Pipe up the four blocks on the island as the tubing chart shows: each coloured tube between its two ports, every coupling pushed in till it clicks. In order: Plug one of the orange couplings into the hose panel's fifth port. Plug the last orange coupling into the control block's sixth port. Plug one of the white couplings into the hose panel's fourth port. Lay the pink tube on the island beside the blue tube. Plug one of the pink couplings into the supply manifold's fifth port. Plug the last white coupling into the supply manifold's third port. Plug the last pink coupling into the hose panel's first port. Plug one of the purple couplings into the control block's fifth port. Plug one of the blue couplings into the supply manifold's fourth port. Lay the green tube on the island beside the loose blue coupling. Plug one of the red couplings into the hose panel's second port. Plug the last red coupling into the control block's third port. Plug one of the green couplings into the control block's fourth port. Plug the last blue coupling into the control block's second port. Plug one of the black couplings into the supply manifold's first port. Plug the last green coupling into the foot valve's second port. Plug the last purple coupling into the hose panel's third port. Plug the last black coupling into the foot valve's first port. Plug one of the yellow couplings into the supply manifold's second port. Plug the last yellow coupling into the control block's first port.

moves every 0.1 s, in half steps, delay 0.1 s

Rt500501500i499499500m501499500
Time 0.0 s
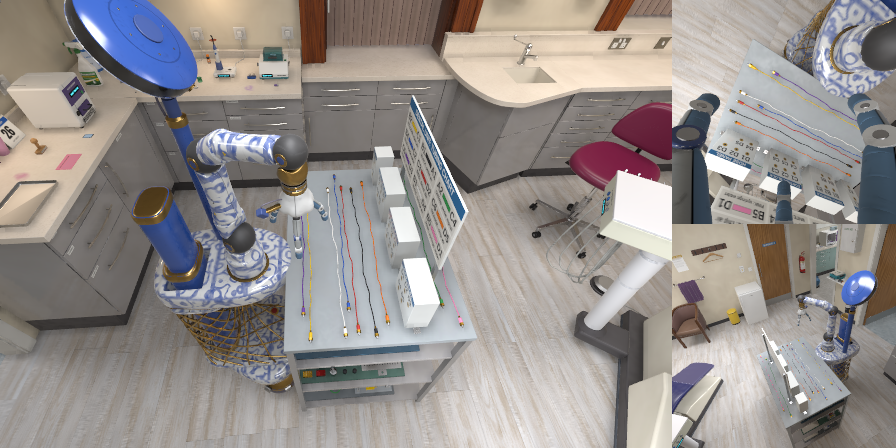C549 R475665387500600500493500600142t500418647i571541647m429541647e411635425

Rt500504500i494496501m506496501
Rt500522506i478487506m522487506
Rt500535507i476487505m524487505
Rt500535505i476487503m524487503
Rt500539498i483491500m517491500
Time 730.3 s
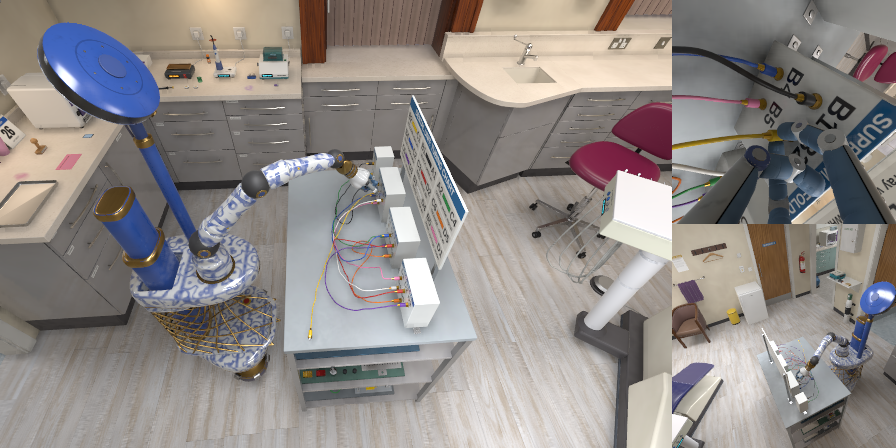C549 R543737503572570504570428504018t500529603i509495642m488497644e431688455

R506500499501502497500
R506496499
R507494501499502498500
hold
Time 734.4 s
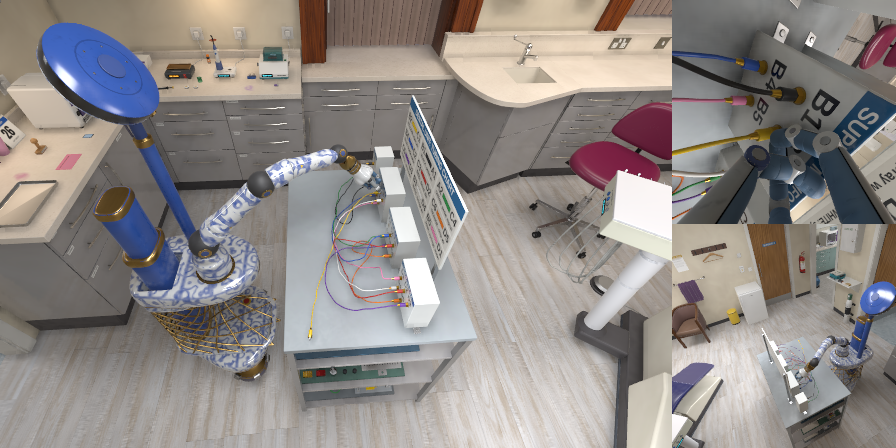C549 R547735504572569497569428497015t500528601i501492637m492496642e435693460

R489488496500494500500
hold
hold
R486496498501496502500
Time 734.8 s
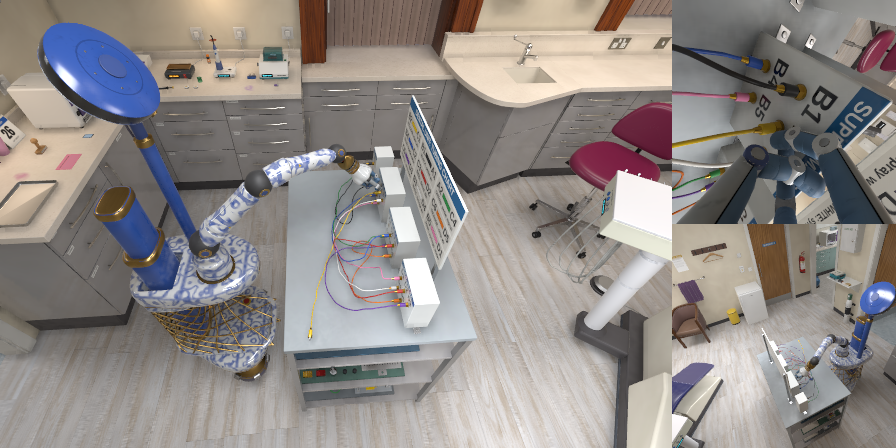C549 R545733503572569499569428499012t500529602i498492636m498504642e433690458

R473492495501492502500
R468490494499492503500
R469494495499494503500t500500499
R471496496501494502500
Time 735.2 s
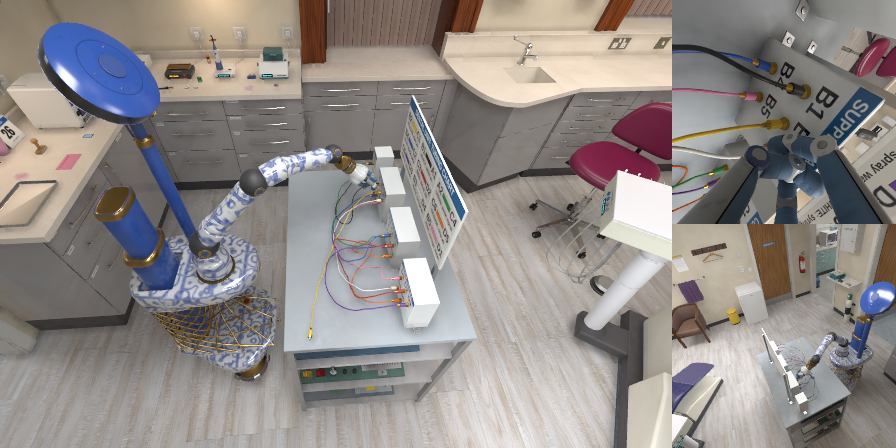C549 R541732503572570502570428502013t500528602i494493634m500505642e429686455

R473496495501494502500
R485498496t500500501
R496500500
hold
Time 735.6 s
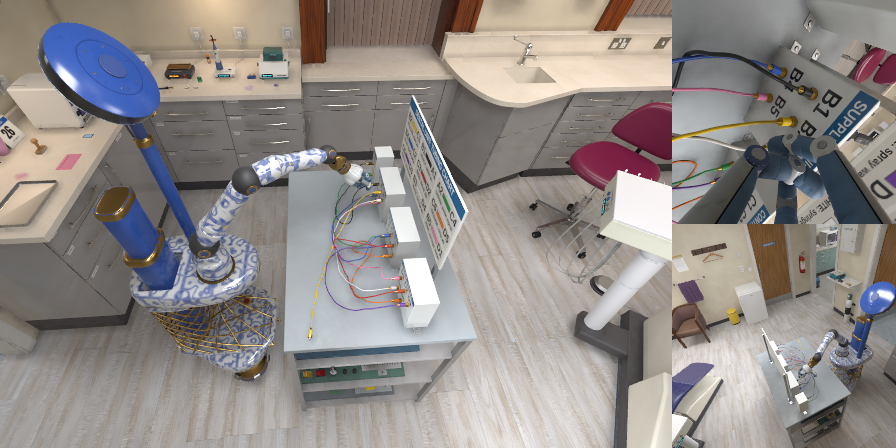C549 R536732502571570505570429505013t500529601i494493634m500505642e425681453

hold
Ri508508508m488501505
Ri515513511m484504505
Rt500500499i515512510
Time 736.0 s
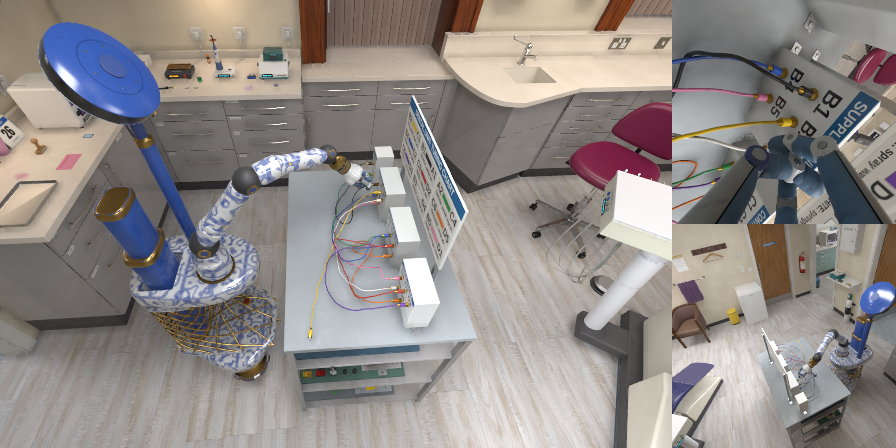C549 R536732502571571504570429505013t500528602i499497639m492508645e425681453

Ri515511507m492502501
Ri511507503
Ri508505502
Rt500500501
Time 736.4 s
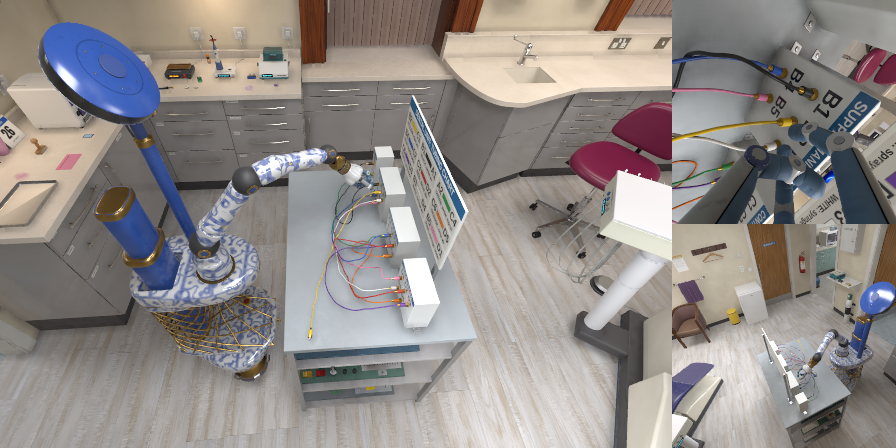C549 R536732502571571504570429505027t500528601i515509646m484510647e425681453

hold
hold
R513510500
R527520500
R530526501
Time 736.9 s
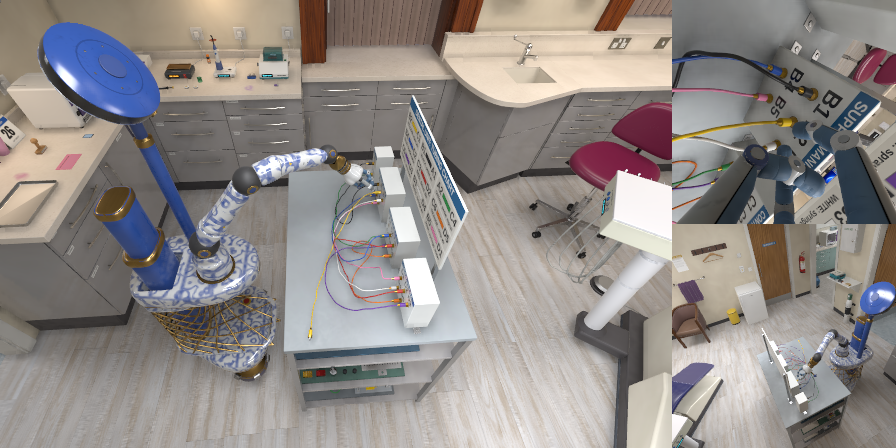C549 R536732502571571504570429505029t500529602i517510646m484510647e426682453

R521522501500498500500
R512520501
R507522501
hold
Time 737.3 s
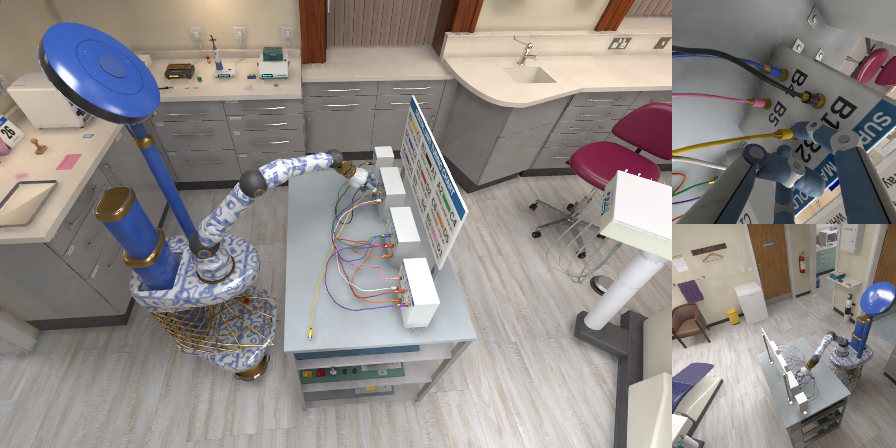C549 R541738502570571505571429505029t500529602i517510646m484510647e430686454

R500504500
hold
hold
Ri491495500m508495500
Ri486492495m514491495
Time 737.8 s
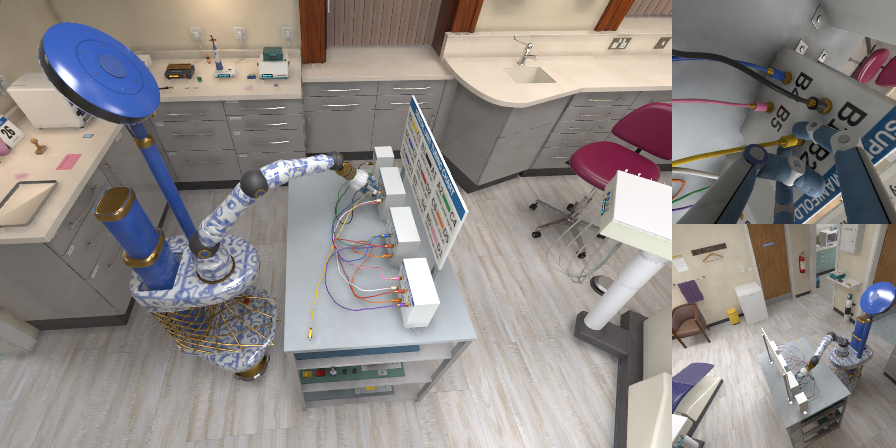C549 R542739502571571505571429505029t500529602i517510646m484510647e430686454

Ri485491495m514491495
Ri482490490m518490490
Ri482491490m519491489
hold
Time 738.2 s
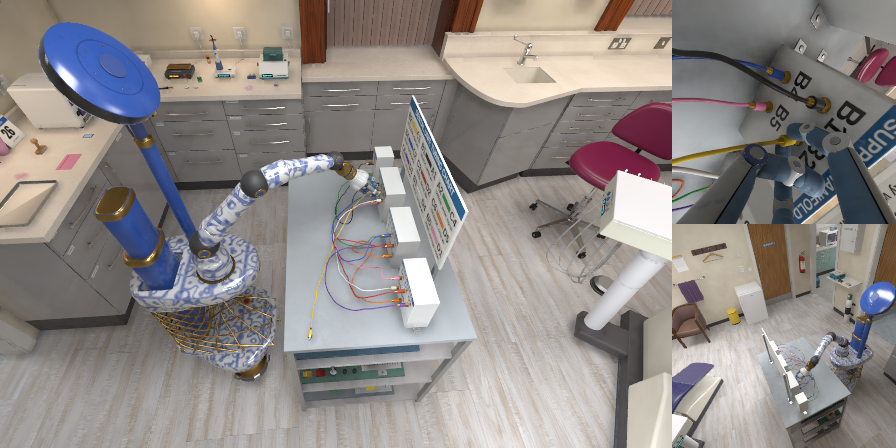C549 R542739502571571505570429505019t500528602i512504647m489504647e431687454

Ri482494490
Rm518493490
Rt500500499
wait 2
R503500501
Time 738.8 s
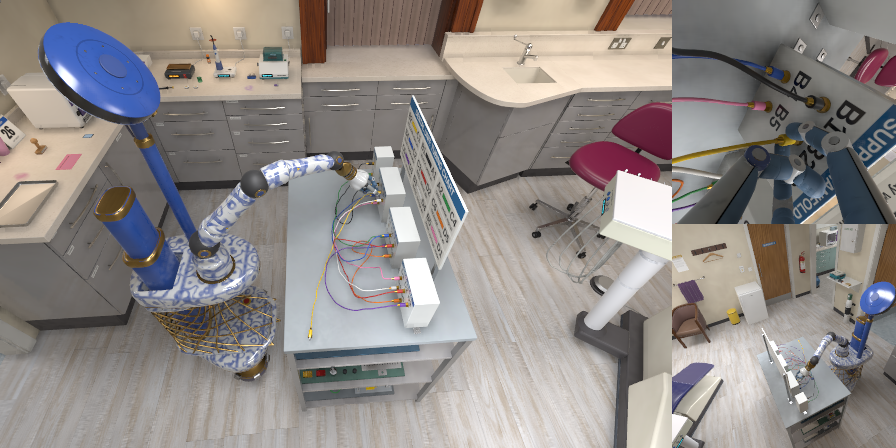C549 R542739502571570505570429505019t500528602i512504647m489504647e431687454

R507498501
R512498501
R513498500
hold
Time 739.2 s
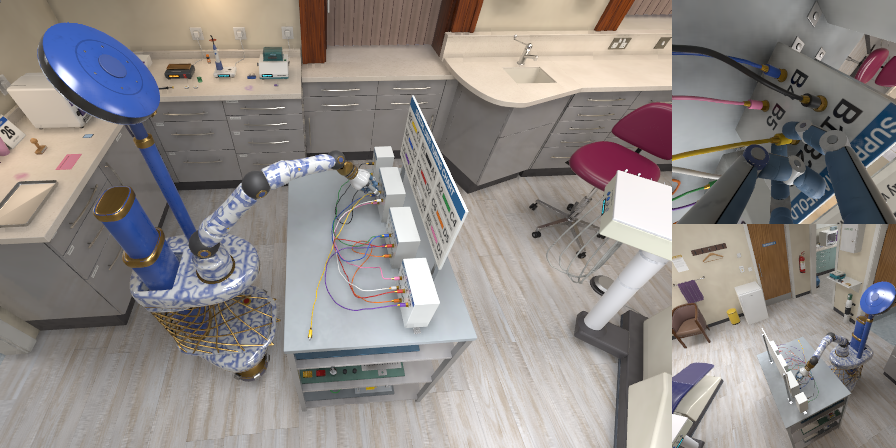C549 R544738502571571505571429505018t500529601i511499645m489499645e432688455

hold
hold
hold
R509500500
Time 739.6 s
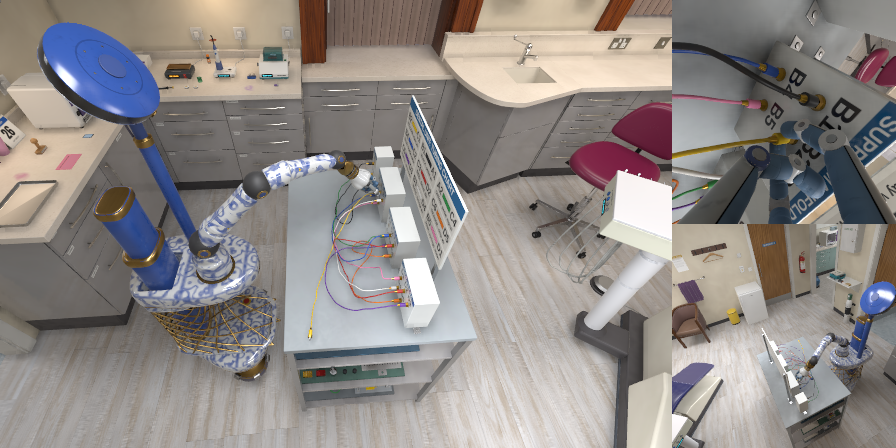C549 R544738502570571505571429505018t500528602i512498645m489498645e432688455

R512500501
R513500500
hold
R511502499
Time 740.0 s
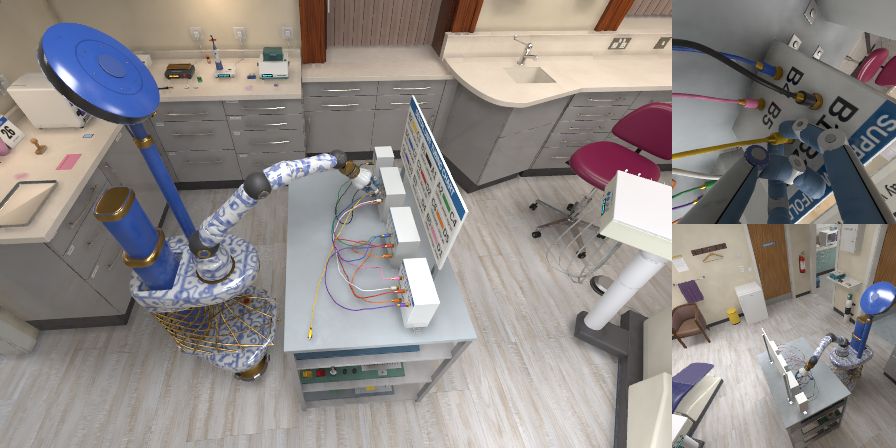C549 R545738503570571505571429505019t500528601i511496644m489495644e433689455

hold
hold
hold
R499504498
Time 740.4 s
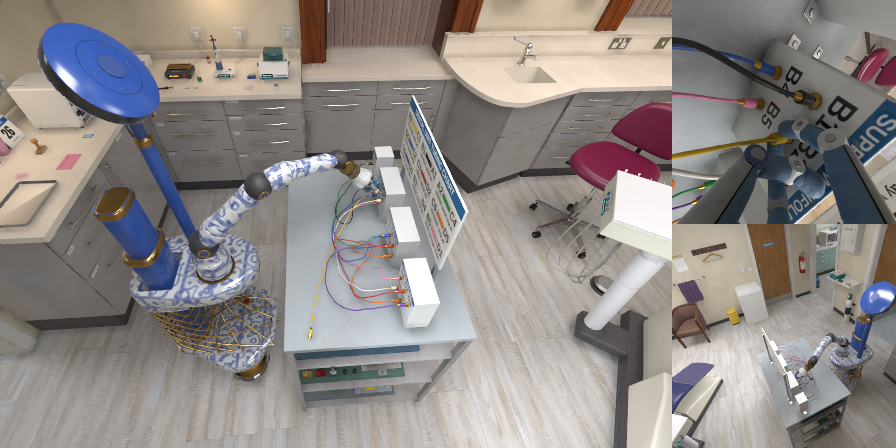C549 R545738503570571505571429505019t500528602i511495644m489495644e433690455

R490506498
R483506497
R481506498
R486504498
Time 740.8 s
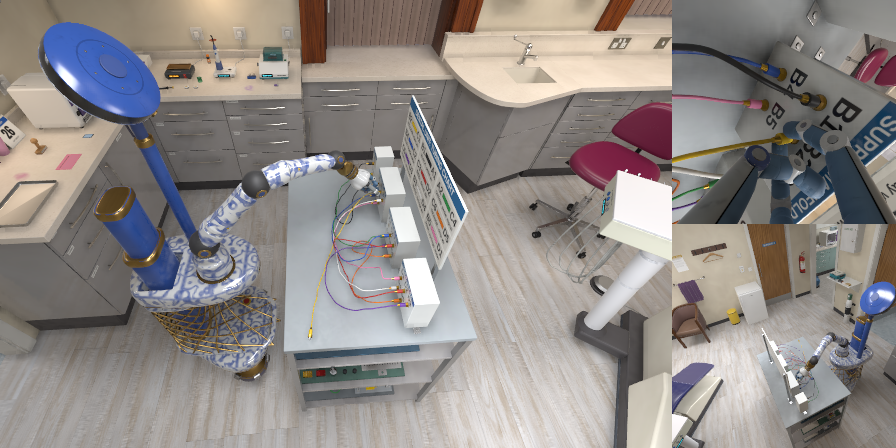C549 R543738502571570505570429505018t500528601i512502646m490501646e431687454

hold
R493498499
hold
Rt500500501i502501499m499501499
Ri507504500m490506500
Ri509505499m490505499
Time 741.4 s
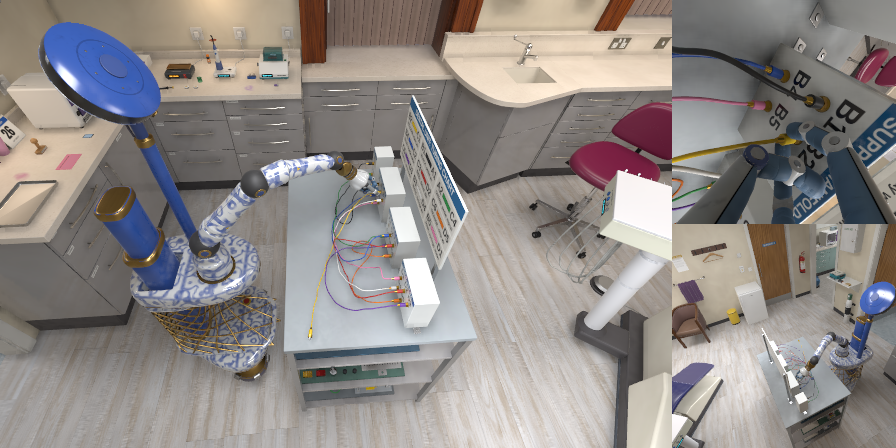C549 R542739502571571505570429505020t500528602i513505647m489505647e430686454

Rt500500499i507504500m490505499
Ri500501500m499501500
R500500500i496500500m504500500
Ri495499500m505499501
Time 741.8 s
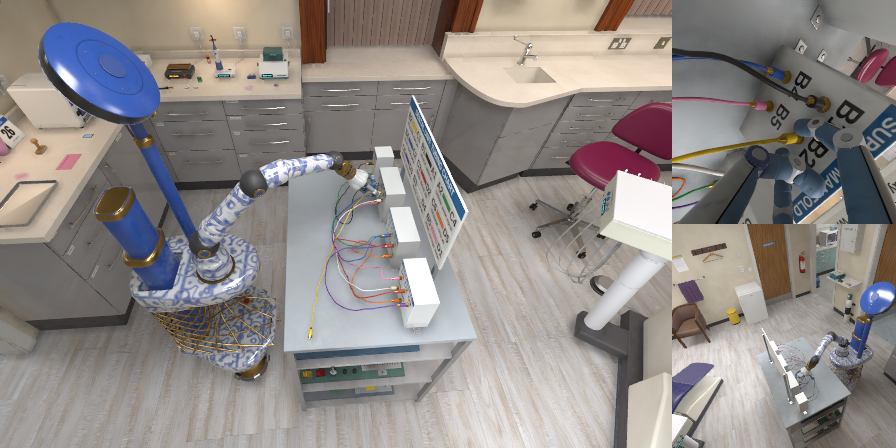C549 R541739502571571505571429505033t500528601i520509647m479510646e430686454

Rt500500501m504499500
hold
Ri499500500
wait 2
R485478496
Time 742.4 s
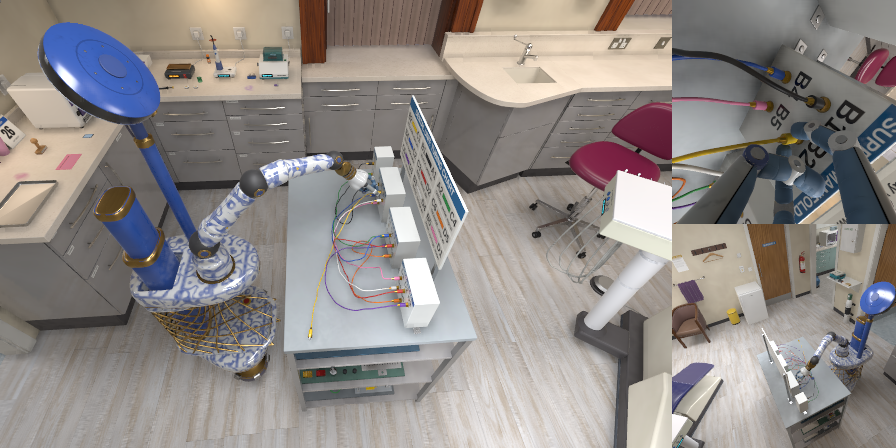C549 R542739502571571505571429505026t500529602i515508647m485509646e430686454

R469460486500502500500
R455458458500512500500
R449470432500524500500
R447476415500530500500
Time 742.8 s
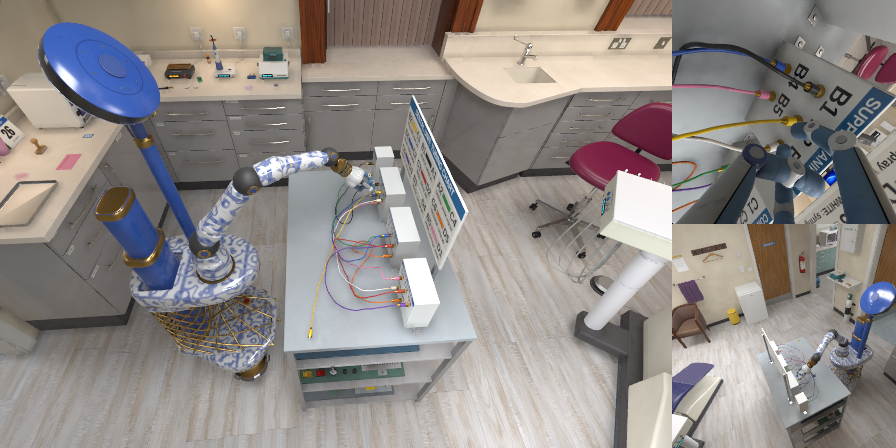C549 R536733498571570503570429503026t500529602i515508647m485509646e424681452

R446480408501534502500
R450484404499538503500
R453488400499538503500
R459492398498538501500
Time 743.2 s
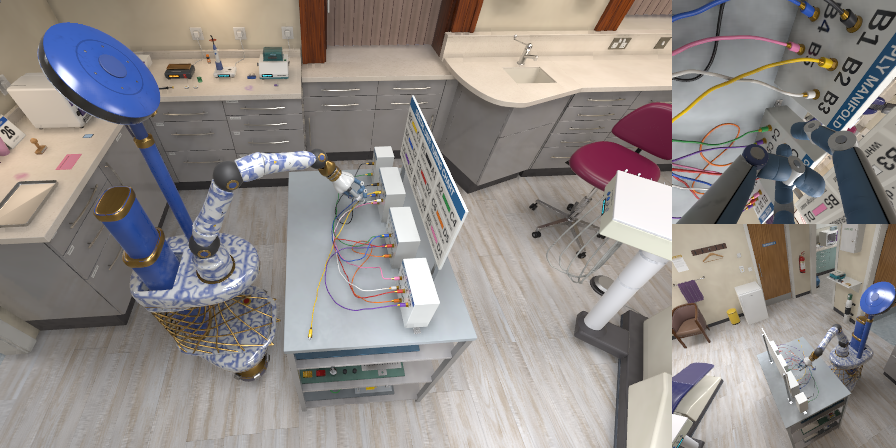C549 R524728476569570484568429484026t500529602i515508646m485509646e409671447

R462496396498538501500
R467500396499538503500
R470502394499538503500
R473504391498538501500
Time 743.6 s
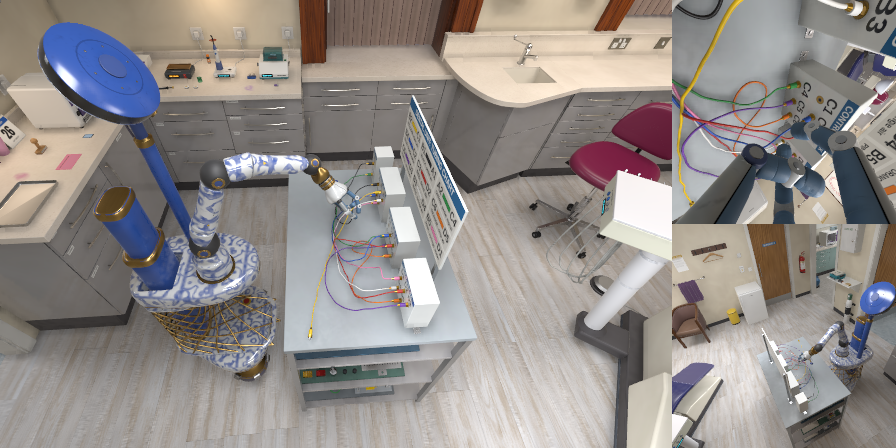C549 R516728454562571466562429466026t500528602i515508646m485509646e403668444

R475502394500538500500
R475504394500538500500
R475504394498536501500
R476504392498536501500
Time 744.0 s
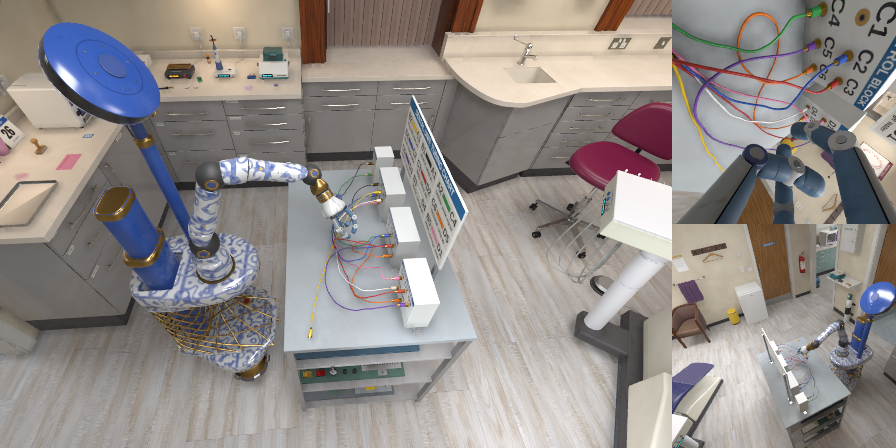C549 R511728434553571453552429452026t500529602i515508646m485509646e401668442

R476504393500536500500e511504481
R475506394500536500500e514504480
R473506395498536501500
R472510398498536501500
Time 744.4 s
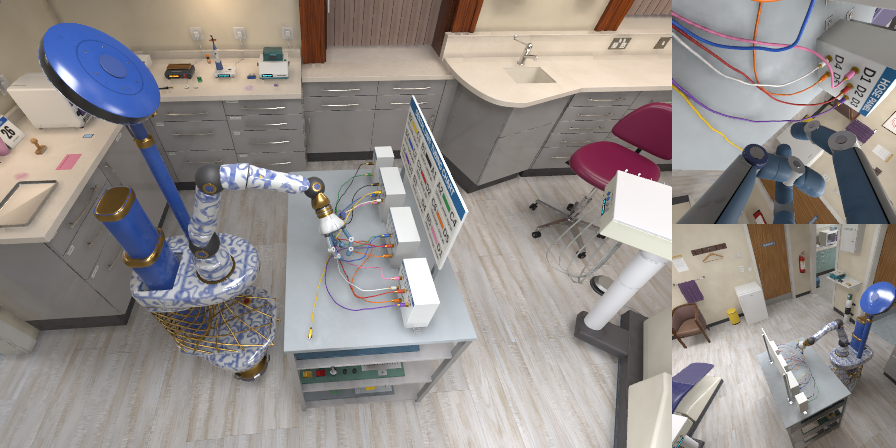C549 R506730410539571441538429440026t500528602i515508646m485509646e403668439

R468516400500536500500
R462522405500536500500
R457530412500534500500
R455536417498534501500
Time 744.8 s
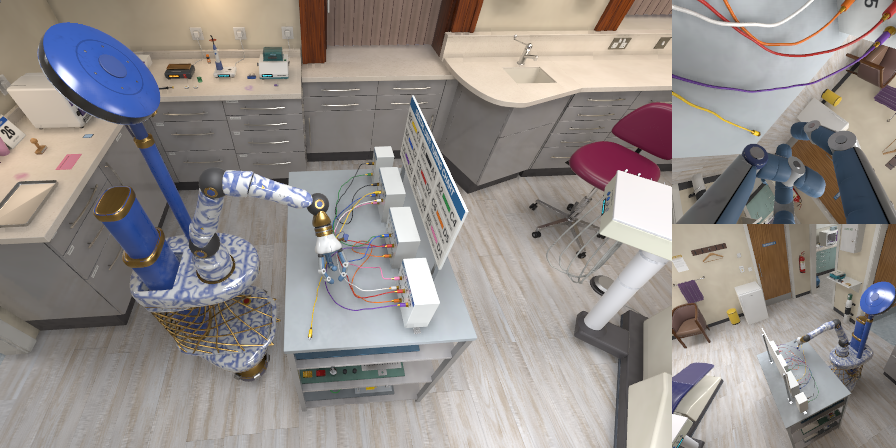C549 R499733389522571433521429432026t500529602i515508646m485509646e406669435

R451538424498532501500
R449544429500532500500
R446548431500532500500
R447550437500524500500
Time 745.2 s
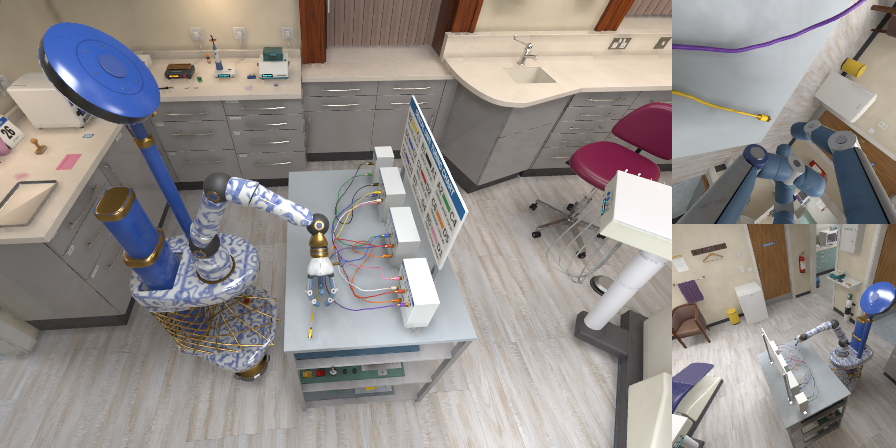C549 R488741371505571429504429429026t500528602i515508646m485509646e410671432

R450550444500514500500
R466552463500506500500
R486550485
R496532496
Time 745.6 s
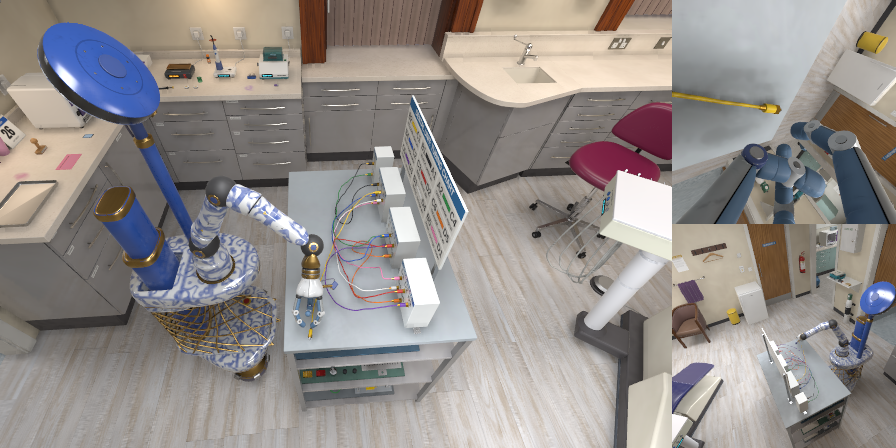C549 R478754360496571429496429429026t500529602i515508646m485509646e413673429

R499510498500500500500
R500500500
hold
R503502501
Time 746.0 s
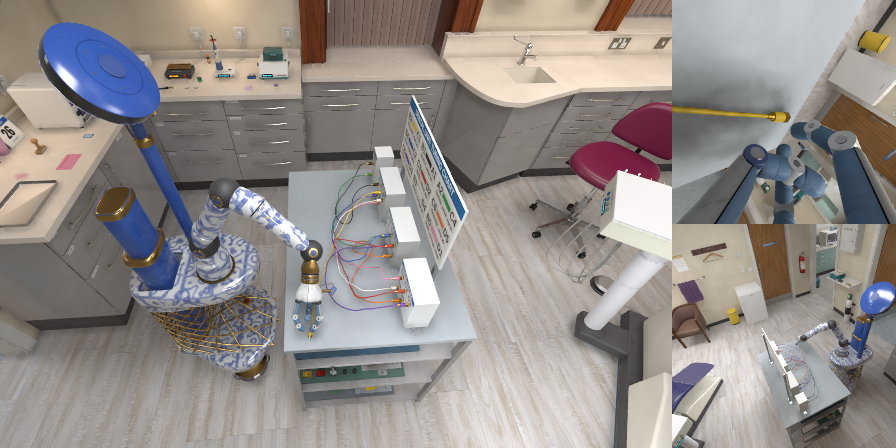C549 R478757359496571429496429429026t500529602i515508646m485509646e414673429

R511516499500502500500
R519532497500504500500
R514536497500504500500
R504532500
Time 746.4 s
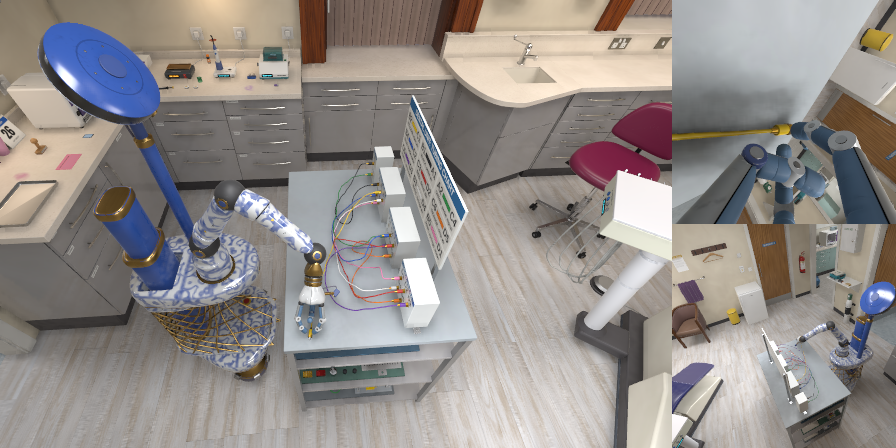C549 R480761359494571430494429430026t500528602i515508646m485509646e418675429

R500518500
R500506500
Ri501497500m500498500
Ri501495500m500496500
Ri493491500m508492500
Ri485487492m515488493
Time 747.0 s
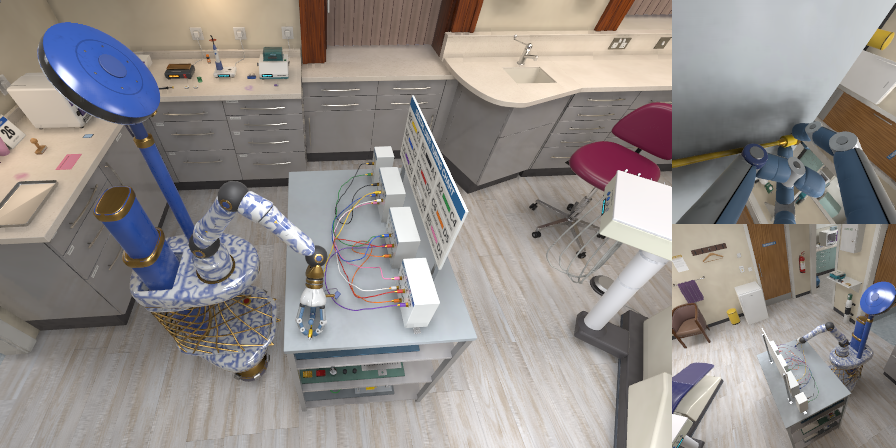C549 R480764359494570429494429430027t500529602i515510647m485510646e420677429

hold
Ri489489492m510490493
Ri491491494
Rm508492494
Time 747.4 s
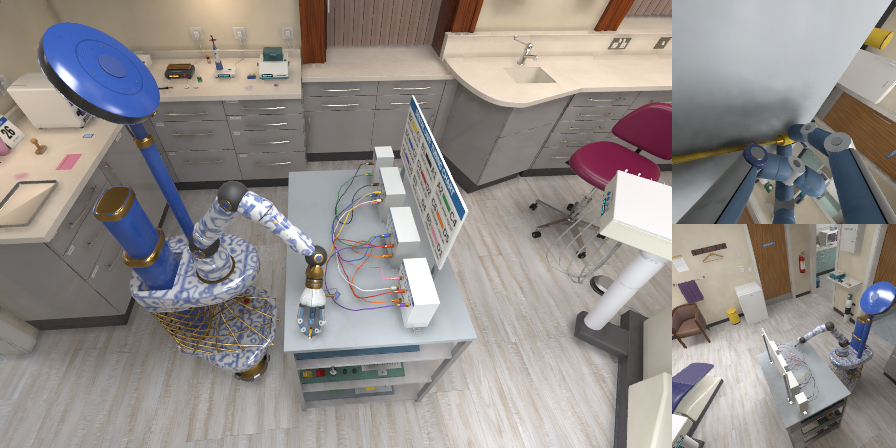C549 R480763359494570429494429430021t500529602i511507646m489507647e420677428

Ri492492495
hold
hold
hold
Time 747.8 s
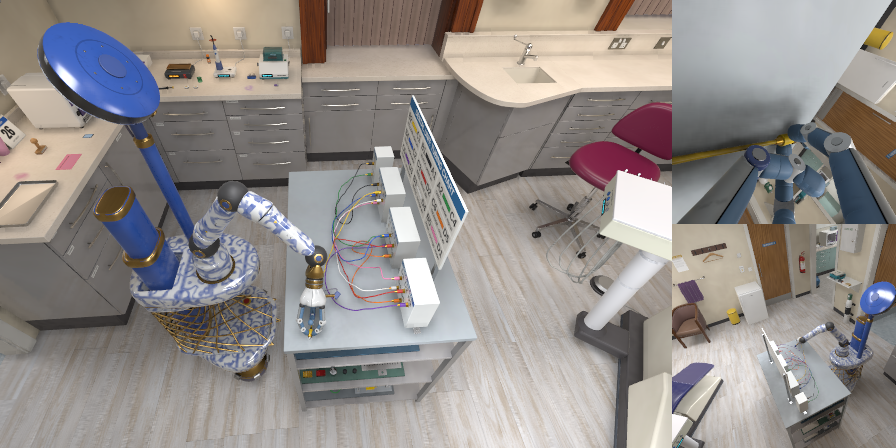C549 R480763359494570429494429430021t500528602i511507646m488507646e420677428

R501504502
R501502502
hold
R501502502m508494495
